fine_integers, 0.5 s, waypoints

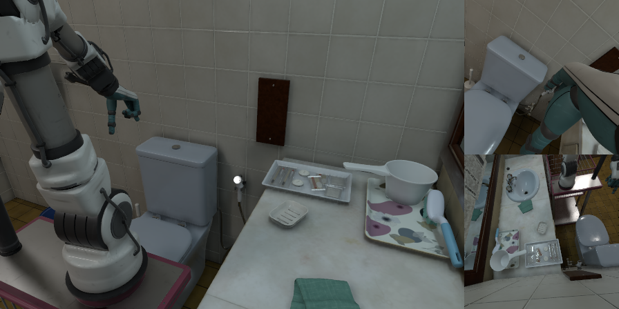R 607 94 1092, 0 0 -100, 100 0 0, 71, tips 15 -12 123, 15 105 124, 6 43 79, -10 40 71. Camera -88 -554 1439, 82 34 -45, 38 -92 0
60729,9363,109202,-22201,-22200,13,7144,1513,-1220,12301,1540,10511,12393,603,4336,7897,-1004,4018,7114

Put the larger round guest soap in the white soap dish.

62669,6378,108151,-22206,-22210,14,4543,1522,583,12478,1538,8575,12572,603,4336,7397,-1004,4018,6614
